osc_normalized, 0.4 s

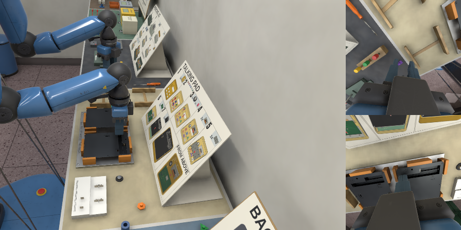R 464 -88 50, 0 0 -100, 0 -100 0, 0. L 448 265 105, 3 1 -100, -72 -70 -3, 28. Base. Camera 420 -825 667, 25 77 -58, 97 -22 12

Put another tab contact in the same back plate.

[0.001, 0.004, -0.033, 0.000, 0.000, 0.000, 1.00, 0.000, 0.000, 0.000, 0.000, 0.000, 0.000, 0.40, 0.000, 0.000, 0.000]
